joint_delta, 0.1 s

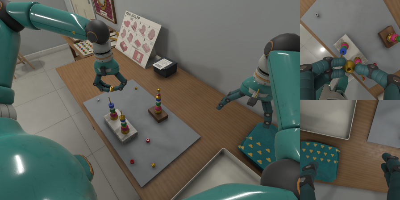R joints 117 71 -66 68 97 -107 -65, 595 -343 225, 0 1 -100, 0 100 1, 126, tips 0 -75 146, 12 74 147, -12 74 147. L joints 151 66 -103 112 -58 80 11, 432 118 215, 1 0 -100, 53 -85 1, 16, tips 0 17 129, 12 -16 131, -12 -16 130. Torso joints 386. Base. Camera 135 -301 642, 56 43 -71, 59 -80 -2

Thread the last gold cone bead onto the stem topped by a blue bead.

R499500499500500501499500 L497537501533495508483497t500498499i500502499m500502499 B500500500
